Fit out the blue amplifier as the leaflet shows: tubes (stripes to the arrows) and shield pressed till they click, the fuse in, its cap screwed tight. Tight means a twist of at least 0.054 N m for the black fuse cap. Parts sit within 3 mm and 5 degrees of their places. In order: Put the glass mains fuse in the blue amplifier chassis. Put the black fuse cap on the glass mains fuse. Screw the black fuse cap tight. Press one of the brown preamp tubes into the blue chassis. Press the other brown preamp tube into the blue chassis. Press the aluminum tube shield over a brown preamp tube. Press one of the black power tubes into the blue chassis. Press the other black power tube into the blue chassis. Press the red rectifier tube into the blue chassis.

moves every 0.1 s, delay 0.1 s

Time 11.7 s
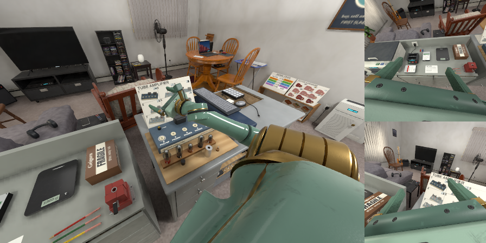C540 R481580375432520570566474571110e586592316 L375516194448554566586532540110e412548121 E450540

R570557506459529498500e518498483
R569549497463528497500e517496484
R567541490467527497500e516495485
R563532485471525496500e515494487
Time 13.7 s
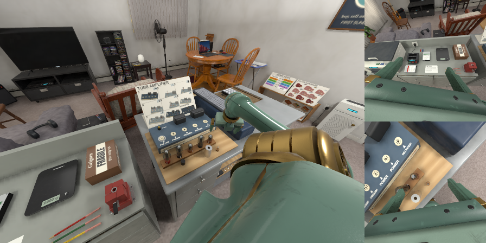C540 R555614360504595532599500486105e604585297 L375516194448554566586532540110e412548121 E450540

R500509496500500499464
R499517493501500499500
R499525490502500500465
R499532489502499500500
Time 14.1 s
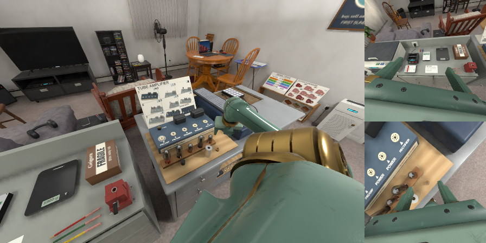C540 R554621357505594533599500486034e603590292 L375516194448554566586532540110e412548121 E450540

R500534490501499499497e488524473
R500530494
R500525498501500500500
R500517501
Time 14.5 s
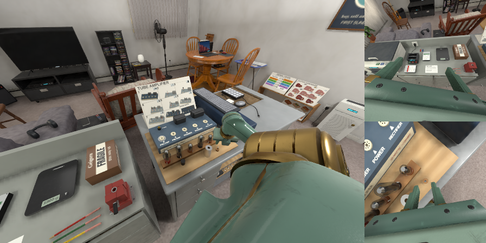C540 R554634354505594534599499487031e598598283 L375516194448554566586532540110e412548121 E450540

R500509501
R501504501
hold
hold
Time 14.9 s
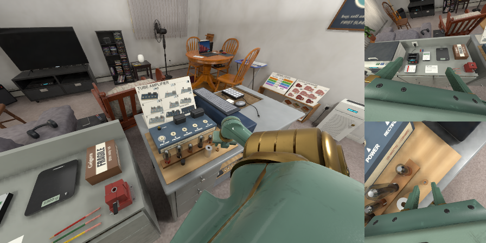C540 R554637355505594535599499487031e598599282 L375516194448554566586532540110e412548121 E450540

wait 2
R499502501500499500495
R499506502500499500490
R500511504
R501515506500500501500
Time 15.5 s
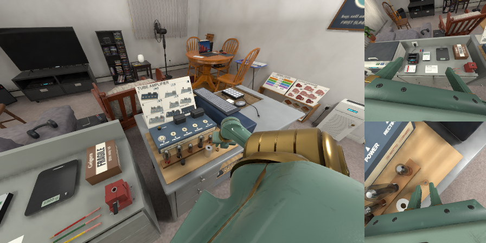C540 R554639356505594535599499488021e597599282 L375516194448554566586532540110e412548121 E450540

R501515506
R501513505
R500509503
R500505502
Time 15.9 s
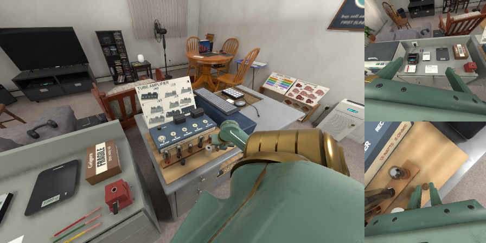C540 R554645358504594534599500488021e596601282 L375516194448554566586532540110e412548121 E450540

hold
hold
hold
R500500500500500500480
hold
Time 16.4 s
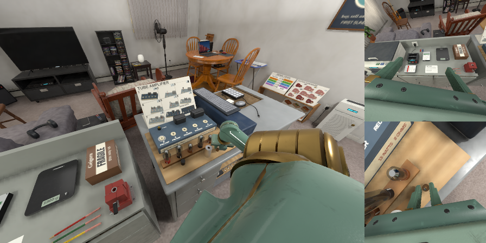C540 R554645358504594535599501488021e595601282 L375516194448554566586532540110e412548121 E450540

hold
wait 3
R500497500
R500494500
R499488501500499500500
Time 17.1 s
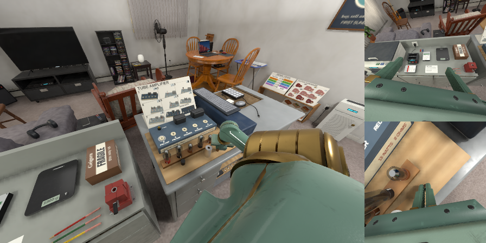C540 R554645358504594535599501488005e595601282 L375516194448554566586532540110e412548121 E450540

R497480504500498500500
R493471509499496500500
R489464513499494500500
R485460518499492500500
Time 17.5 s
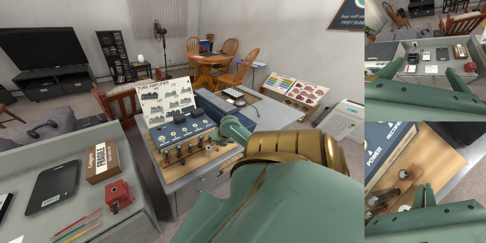C540 R552635361502594534600500492005e597597290 L375516194448554566586532541110e412548122 E450540

R481459520499491500500
R475466521499491500500e496479544
R468474521499491500500e491481544
R460485521499490500500e485482543
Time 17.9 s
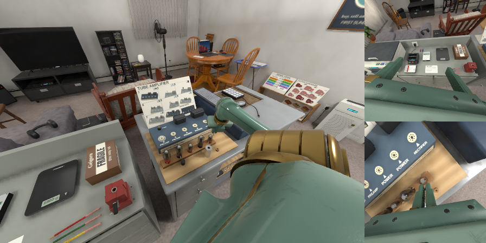C540 R545621368499594533600500503005e597590304 L375516194448554566586532541110e412548121 E450540

R454493521500490501500
R452497520500490501500
R451498520500490501500e471489535
R450499520501490502500e465497530
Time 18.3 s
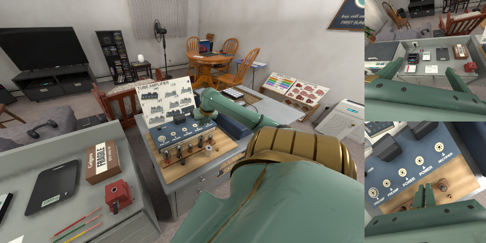C540 R526617377495595531598499518005e589581323 L375516194448554566586532541110e412548121 E450540

R450500521501491502500e459508523
R450500520501490502500e452515518
R448500520501490501500e448516514
R448500519501490501500e446513511
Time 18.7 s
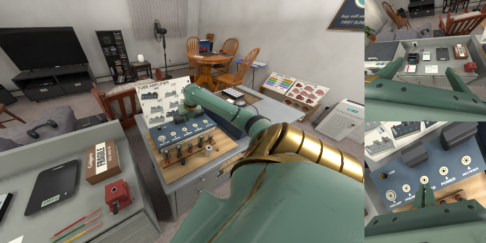C540 R506617385490595530595500531005e572582333 L375516194448554566586532541110e412547121 E450540

R447500517501490501500e446510509
R448502511502490501500e450507505
R449505505502490501500
R453508496502491501500
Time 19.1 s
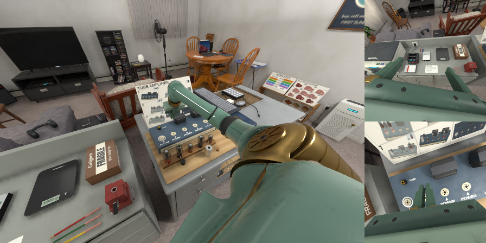C540 R482618393485594529589500545005e545586337 L375516194448554566586532541110e412547121 E450540

R459512490501492501500
R469513489501493501500
R479513491501495501500
R490511494
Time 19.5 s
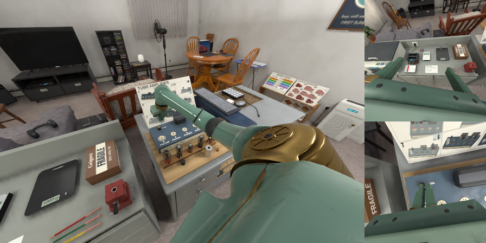C540 R467622390481594528584500555005e536588336 L375516194448554566586532541110e412548121 E450540

R496508497
hold
R500501500
hold
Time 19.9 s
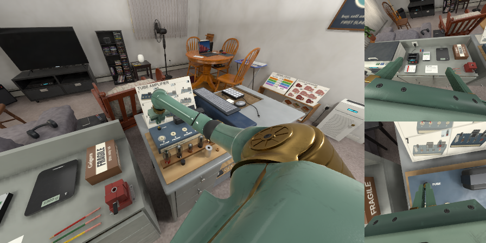C540 R465625389480594529583501555005e535589335 L375516194448554566586532540110e412548121 E450540

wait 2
R500504500
R499508501500500499500
R499508501
R499504500
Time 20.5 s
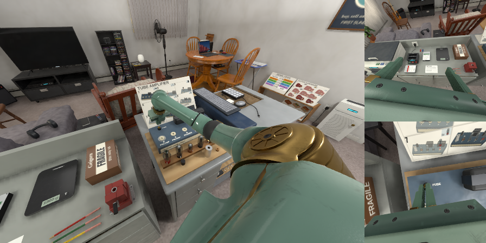C540 R465628389481594528583500555005e534590335 L375516194448554566586532540110e412548121 E450540

R500502499
R500502500
R500503500
R500503500
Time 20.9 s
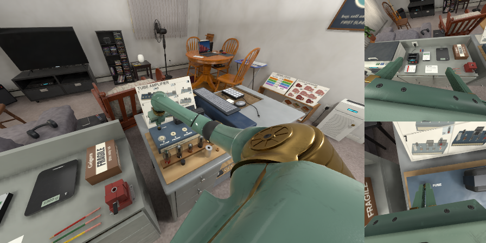C540 R464629389481594528583500556005e534590335 L375516194448554566586532540110e412548121 E450540

hold
hold
hold
R501502500
R501505500
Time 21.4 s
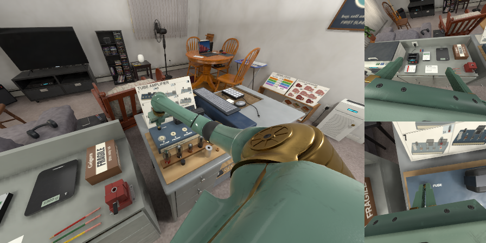C540 R464630389481594528583500556005e534590334 L375516194448554566586532540110e412548121 E450540

R500507500
R500506500
R500504500
R501502500
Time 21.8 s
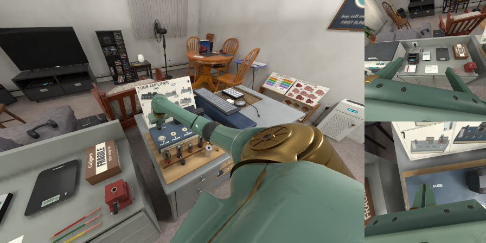C540 R464632389481594528583500555005e534591334 L375516194448554566586532540110e412548121 E450540

R501501500
hold
hold
R500500500500500500521
hold
